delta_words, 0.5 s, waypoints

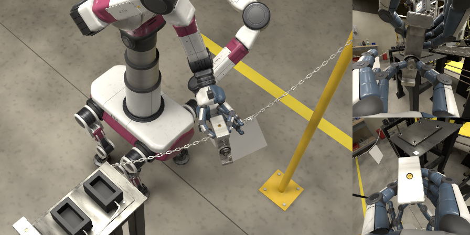R 185 1315 841, 28 52 -81, -96 17 -23, 34, tips 0 -27 144, 23 25 147, 0 25 146, -23 25 146. L 190 1382 876, 22 -17 -96, -96 10 -24, 17, tips 0 19 145, 23 -78 145, 0 -16 145, -23 -78 144. Camera 1552, 3 83 56, 100 -4 0

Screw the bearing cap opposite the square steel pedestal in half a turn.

R up 2 away 1 tipaway 0 close 15t500531488i500479493m500485495r500479492 L right 1 down 1 away 1 tipaway 2 ccw 2 tipright 9 open 8t500505500i500500500m500496501r500501501
